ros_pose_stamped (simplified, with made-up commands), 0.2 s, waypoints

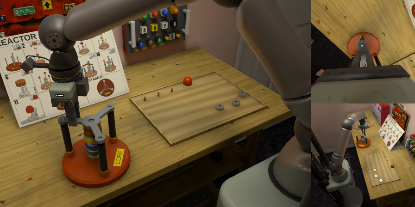R 402 455 1012, 0 0 -100, 84 -55 0, 16. Base. Camera -211 582 1479, 70 -42 -58, -51 -86 1
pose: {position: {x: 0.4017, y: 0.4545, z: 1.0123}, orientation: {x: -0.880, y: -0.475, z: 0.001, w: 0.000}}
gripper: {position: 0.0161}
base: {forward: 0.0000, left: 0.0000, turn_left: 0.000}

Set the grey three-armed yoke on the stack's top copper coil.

pose: {position: {x: 0.4017, y: 0.4545, z: 1.0061}, orientation: {x: -0.880, y: -0.475, z: 0.001, w: 0.000}}
gripper: {position: 0.0001}
base: {forward: 0.0000, left: -0.0002, turn_left: 0.000}
